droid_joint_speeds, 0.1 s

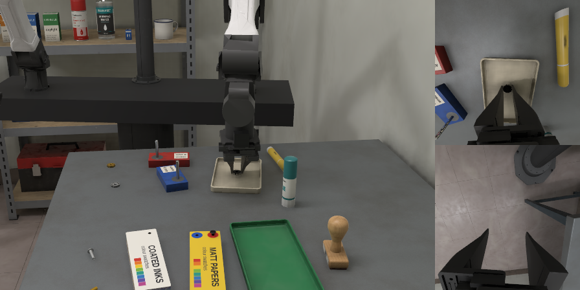R joints -1 28 92 61 89 3, 399 -304 879, -1 1 -100, 7 100 1, 75. L joints 1 53 64 63 90 7, 492 289 816, 0 0 -100, -11 99 0, 18. Camera 1525 306 1282, -93 -5 -37, -6 100 0

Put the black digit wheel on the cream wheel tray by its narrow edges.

[0.00, 0.00, 0.00, 0.00, 0.00, 0.00, 0.00, 0.00, 0.00, 0.00, 0.00, 0.00, 0.00, 0.56]
